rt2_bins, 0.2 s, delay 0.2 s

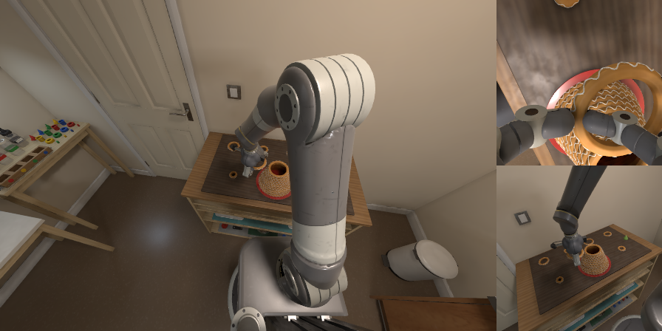R 528 130 184, 17 -9 -98, 87 -46 19, 7, tips 0 -17 158, 30 95 176, 0 13 161, -30 97 176. Base. Camera 15 156 872, 61 0 -79, 0 -100 0

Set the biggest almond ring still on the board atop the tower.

0 122 97 133 127 129 130 255 128 128 128 128 128 128 128 128 128 128 128 128 128 128 128
